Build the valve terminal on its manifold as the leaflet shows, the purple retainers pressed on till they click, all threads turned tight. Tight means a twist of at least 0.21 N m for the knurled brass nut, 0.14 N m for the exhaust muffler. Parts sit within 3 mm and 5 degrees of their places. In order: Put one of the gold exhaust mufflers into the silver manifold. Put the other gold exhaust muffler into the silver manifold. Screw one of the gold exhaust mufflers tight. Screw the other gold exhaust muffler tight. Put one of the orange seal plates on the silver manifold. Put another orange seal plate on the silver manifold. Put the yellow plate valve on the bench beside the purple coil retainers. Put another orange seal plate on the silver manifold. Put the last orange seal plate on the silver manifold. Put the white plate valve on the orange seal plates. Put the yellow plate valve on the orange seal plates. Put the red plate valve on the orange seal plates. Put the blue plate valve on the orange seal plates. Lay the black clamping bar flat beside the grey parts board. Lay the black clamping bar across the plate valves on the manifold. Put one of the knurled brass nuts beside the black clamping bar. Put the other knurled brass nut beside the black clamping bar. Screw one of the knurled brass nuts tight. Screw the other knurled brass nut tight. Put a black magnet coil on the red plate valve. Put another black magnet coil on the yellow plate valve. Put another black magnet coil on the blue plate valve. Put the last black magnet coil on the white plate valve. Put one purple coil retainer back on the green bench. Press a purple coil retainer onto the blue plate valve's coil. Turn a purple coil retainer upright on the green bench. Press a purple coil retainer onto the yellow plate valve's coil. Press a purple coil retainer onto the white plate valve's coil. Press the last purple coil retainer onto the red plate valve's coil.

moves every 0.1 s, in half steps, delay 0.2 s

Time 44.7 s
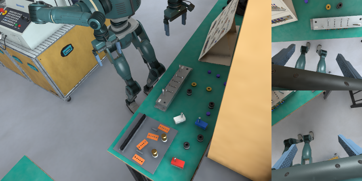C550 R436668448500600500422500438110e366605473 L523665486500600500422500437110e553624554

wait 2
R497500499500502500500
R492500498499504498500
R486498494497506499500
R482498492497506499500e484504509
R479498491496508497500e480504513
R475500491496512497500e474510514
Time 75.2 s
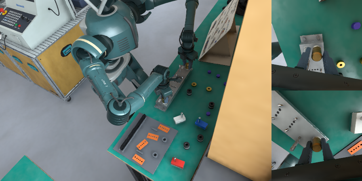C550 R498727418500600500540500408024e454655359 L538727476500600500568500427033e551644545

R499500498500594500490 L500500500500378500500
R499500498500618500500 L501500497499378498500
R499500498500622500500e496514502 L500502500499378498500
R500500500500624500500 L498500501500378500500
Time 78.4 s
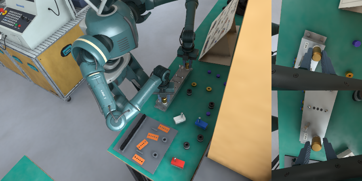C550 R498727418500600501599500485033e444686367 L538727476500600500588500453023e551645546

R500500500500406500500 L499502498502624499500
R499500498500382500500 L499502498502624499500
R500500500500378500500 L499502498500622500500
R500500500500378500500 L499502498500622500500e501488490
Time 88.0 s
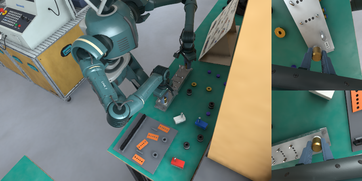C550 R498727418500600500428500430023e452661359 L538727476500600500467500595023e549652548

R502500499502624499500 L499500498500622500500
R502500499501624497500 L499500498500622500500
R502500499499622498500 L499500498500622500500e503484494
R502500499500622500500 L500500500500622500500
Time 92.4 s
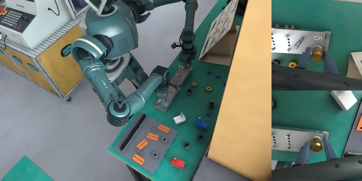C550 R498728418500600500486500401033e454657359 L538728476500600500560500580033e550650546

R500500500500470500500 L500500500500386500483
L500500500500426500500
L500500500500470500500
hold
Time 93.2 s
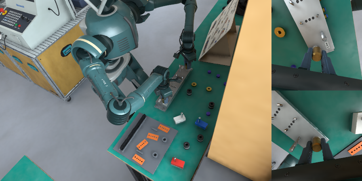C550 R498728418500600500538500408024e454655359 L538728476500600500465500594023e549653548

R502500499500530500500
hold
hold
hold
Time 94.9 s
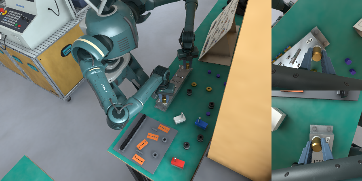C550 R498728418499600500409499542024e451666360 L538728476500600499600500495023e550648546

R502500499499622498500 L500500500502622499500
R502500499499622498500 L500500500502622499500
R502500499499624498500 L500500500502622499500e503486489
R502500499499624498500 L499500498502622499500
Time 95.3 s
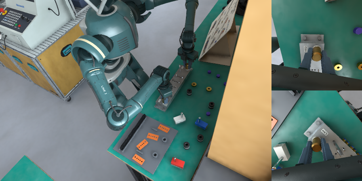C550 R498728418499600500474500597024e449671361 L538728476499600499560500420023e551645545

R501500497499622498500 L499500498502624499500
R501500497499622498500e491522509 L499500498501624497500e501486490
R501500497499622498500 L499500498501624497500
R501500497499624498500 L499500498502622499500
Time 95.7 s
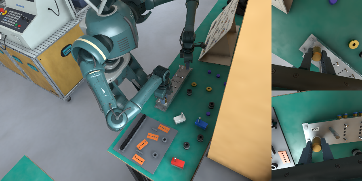C550 R498728418500600501558500582024e447677363 L538728476499600500477500403023e551643544

R501500497497624499500 L499500498500622500500e501490493
R501500497500616500500 L499500498500616500500
R500500500500576500500 L499500498500576500500
R501500502500534500500 L499500498500532500500
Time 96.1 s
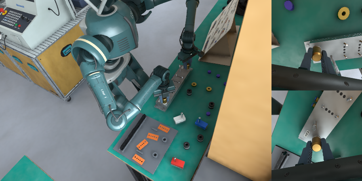C550 R498728418500600500600500510024e445683366 L538728476499600500411500454023e551640543

hold
hold
L500500500500504500510
hold
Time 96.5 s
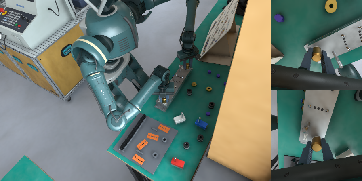C550 R498728418500600500599500486023e444685367 L538728476500600500403500474023e551639542

hold
hold
L500496500
L500472500
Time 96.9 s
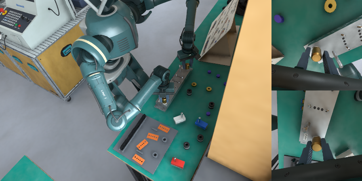C550 R498728418500600500599500486023e444685367 L538728476500600500403500476033e551639542

L500448500499494498500e495472507
L503442494499468498500e496468505
L509450488500438500493e497476499
L517466482501412502500e501486493
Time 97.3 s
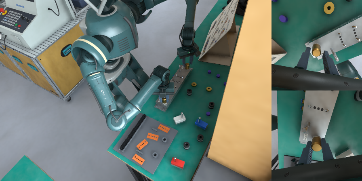C550 R498728418500600500599500486023e444685367 L538721476501600500404500473033e551636543

L520478478500398500500e502492483
L522484474500392500500e504494482
L524488473500390500500e504494482
L530492472500390500500
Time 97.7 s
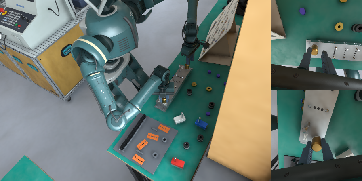C550 R498728418500600500599500486023e444685367 L541714471500600500439500421026e551633542

L531494470499392498500
L534498470499392498500
R501500502502500499510 L535500472497390499500e503500476
L536502474498390501500e503500476
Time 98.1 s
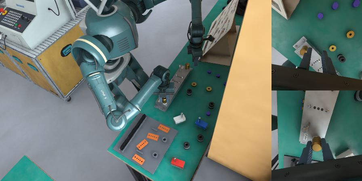C550 R498728418500600500599500486023e444685367 L547712465500600501513500401026e552632537

L538502473498390501500e503502476
L538506473498392501500e502500474
R499496498 L539506475497392499500e501502481
R499470498 L541506475489392501500e502510495
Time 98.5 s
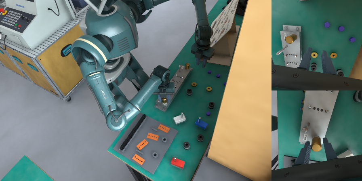C550 R498728418500600500599500486033e444685367 L555713460499600500580501439026e552633532

R497444495500492500538e514464483 L542506477480392501500e501510511
R482434467498464501500e493428454 L545508478470396496500
R465442430498434501500e455414438 L546508480465398489500
R452464407500416500500 L546506484463404481500e498512530
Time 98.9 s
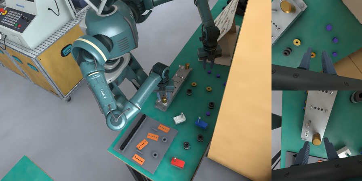C550 R498720417500600500600500491042e445682366 L564714455501600491599500512026e553634530

R448484403501412502500 L546504489462410475500e499518523
R451496404500412500500 L547502495465414469500e500520509
R453498409500414500500 L547502499470418466500
R453500409500414500500 L548500506476418460500
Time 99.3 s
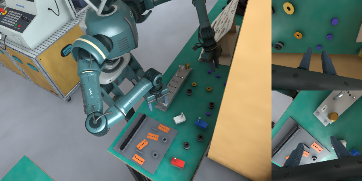C550 R488714398500600500588500547071e431667354 L573716452528592474570499571026e552636536

R452500407498412501500 L551500511482414453500
R452500403498406501500 L553498519489408449500
R450502399500402500500 L551498527498404449500e495544389
R448502399500402500500 L548498538506406452500e486544385
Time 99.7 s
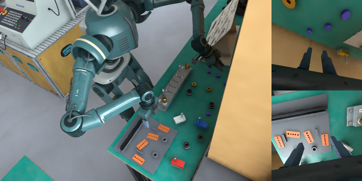C550 R479714382500600500551500586071e411658351 L582716453560578485525499597026e553643530

R447502397498402501500 L545498546512412459500e478548396
R449510400498404501500 L546504552512428471500e479536418
R452534406500404500500 L553516551508458485500e488522461
R458558418500408500500 L560524547
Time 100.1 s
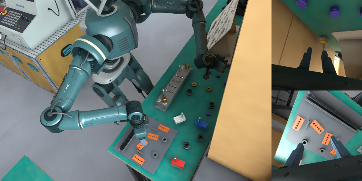C550 R467714358500600500476500597071e394650353 L593716461576551539455500589026e551652509

R472574444498420501500 L563530546
R486572474498440501500 L558528539
R497544490499468498500 L533518523
hold
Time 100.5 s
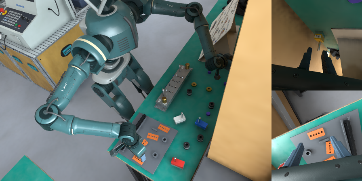C550 R460727344499600500426499567071e389648355 L606721471573547549444500583026e549656506

R500500500 L500498500
R501500502498500501500
R501500502
hold
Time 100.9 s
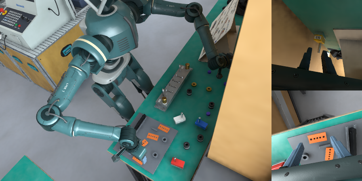C550 R460730343500600500420500560071e390649355 L608723473573547549445500583026e550657508

R500504500
R498524501
R496538502
R498536501
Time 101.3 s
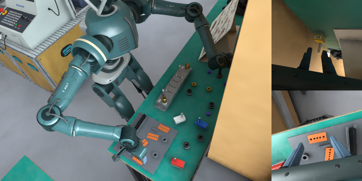C550 R460731343500600499420500560071e390649355 L608722473573547549445500583026e550657508

R500524500
R501514502
R500508500500500500476
hold
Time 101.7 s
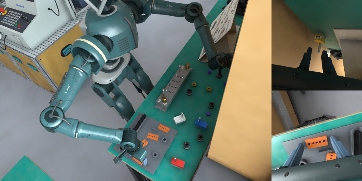C550 R459737343500600500420500560071e392651354 L608722473573547549445500583026e550657508

R500500500
hold
hold
hold
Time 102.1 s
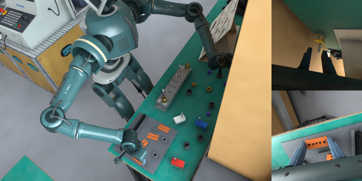C550 R459738343500600500420500560056e392652354 L608722473573547549445500583026e550657508

R500490500
R500462500
R502430504
R507400512
R512386526
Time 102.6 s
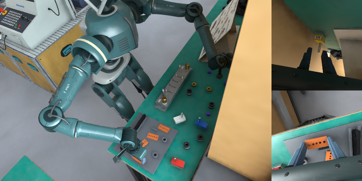C550 R459733343500600499420500560056e391651355 L608723473573547549445500583026e550657508

R524390548500498500500
R534412572
R548448597503498501500
R555478611
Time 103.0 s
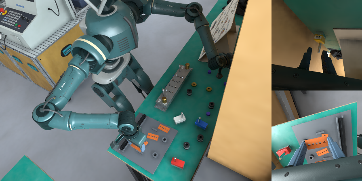C550 R463711351500600499420501560056e388646355 L608722473573547549445500583026e550657508

R561496617501498502500
R561500617e597542482
R559502618500498500500e608542490
R558500616e617538498
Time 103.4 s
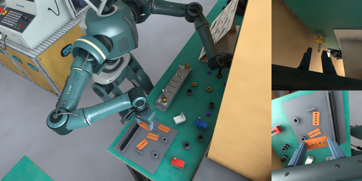C550 R474706373500600500419500559056e400652352 L608722473573547549445500583026e550657508

R559502618e628542510
R561500617502498499500
R561500617
R558502616e632508543
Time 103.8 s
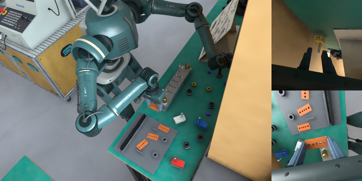C550 R487706398500600499419500558056e425661351 L608723473573547549445500583026e550657508

R558504616e628496552
R556514613500498500500e619484556
R551544600e594504561
R540572578
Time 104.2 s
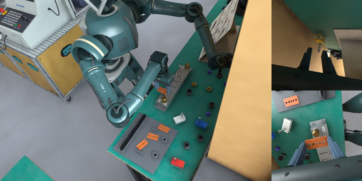C550 R499707422500600500418500557056e452664360 L608722473573547549445500583026e550657508

R526588548
R511580521
R503548505
R500518500
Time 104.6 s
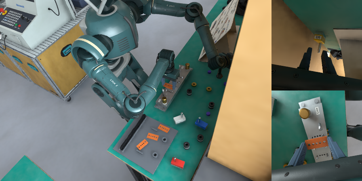C550 R506721436499600499418500557056e467668372 L608723473573547549445500583026e550657508

hold
hold
R498512501500498500500
R498524501
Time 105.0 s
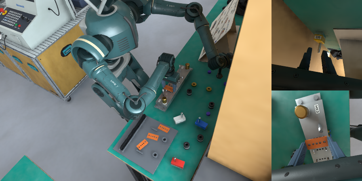C550 R506725436500600500418500557056e466671373 L608723473573547549445500583026e550657508

R498524501
R499518498
R499514498
R500514500
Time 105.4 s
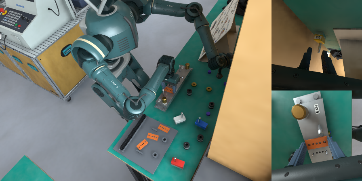C550 R506729436500600500417500556056e466673373 L608723473573547549445500583026e550657508

R500512500
R500510500
R500506500
hold
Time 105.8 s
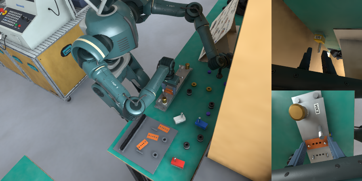C550 R506732436500600500417500556056e465674373 L608723473573547549445500583026e550657508

hold
R500504500500500500510
R500504500500500500508
hold
hold
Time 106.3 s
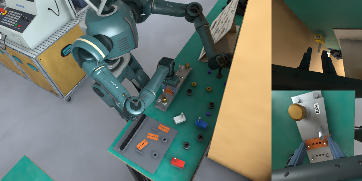C550 R506732436500600500417500556060e465674373 L608722473573547549445500583026e550657508

R499486498
R499456498500502500500
R492422486500504500500 L500500500
R482402467500506500500
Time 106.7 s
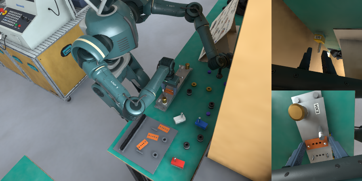C550 R506731436500600500417500556064e465674373 L608723473573547549445500583026e550657508

R464412438500508500500
R450442411500510500500
R439472392500510500479
R436490385500512500500
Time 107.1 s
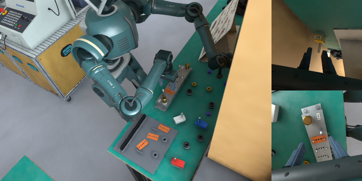C550 R502714429500600500419500559064e462665366 L609723473573547549445500583026e550657508

R435498383501512502500
R436500385499512503500
R436500385498510501500
R436500385500510500500
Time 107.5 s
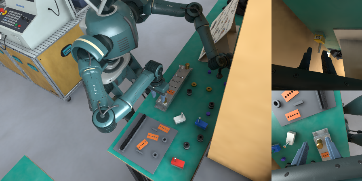C550 R490710406501600500425500566043e436660353 L608723473573547549445500583026e550657508

R436502385500510500500
R436506385498510501500
R440526394498510501500
R450558407500510500500
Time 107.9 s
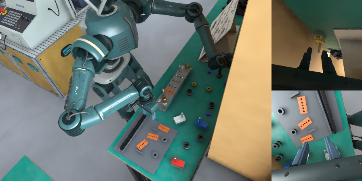C550 R476710382500600500430500571043e408653351 L608723473574547549445500583026e550657508

R463582431500510500500
R479590461500508500500
R492572486498506501500
R498536496
